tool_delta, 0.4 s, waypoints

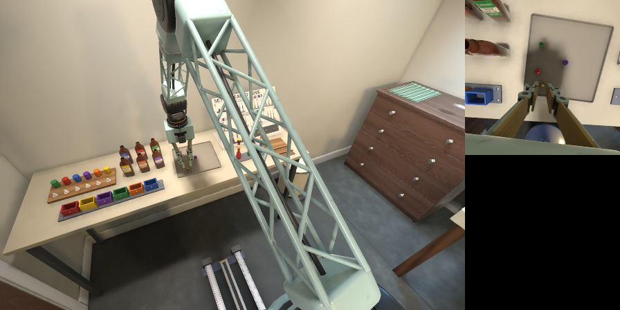R -240 738 768, 0 100 0, 94 0 34, 22. Camera 803, 0 67 74, 100 0 0

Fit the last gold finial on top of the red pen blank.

R500500533500500501500
